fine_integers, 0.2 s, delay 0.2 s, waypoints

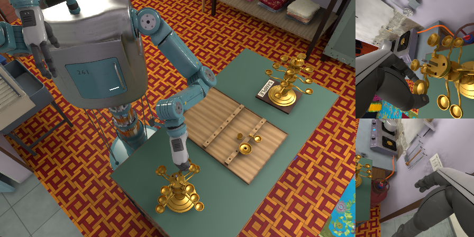R 287 -30 1455, 0 0 -100, 100 0 0, 96, tips 15 -12 123, 21 106 124, 4 106 125. L 505 293 1090, 1 26 -97, -100 8 1, 18, tips 16 -23 124, 16 -66 126, 7 -45 63. Base. Camera 865 263 1939, -54 3 -84, 15 99 -7
28668,-2995,145483,22200,22215,-8,9600,1503,-1203,12307,2122,10564,12425,404,10633,12533,50462,29282,109019,-19904,21656,2703,1760,1589,-2279,12447,1600,-6568,12579,672,-4510,6299,0,0,0

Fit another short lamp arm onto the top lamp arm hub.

28679,-3017,145487,22208,22228,9,9600,1500,-1198,12309,2123,10560,12426,403,10630,12534,50462,29304,108945,-19798,21720,2651,204,1644,-4139,11932,1844,-4606,11958,674,-4516,6296,-19,23,2
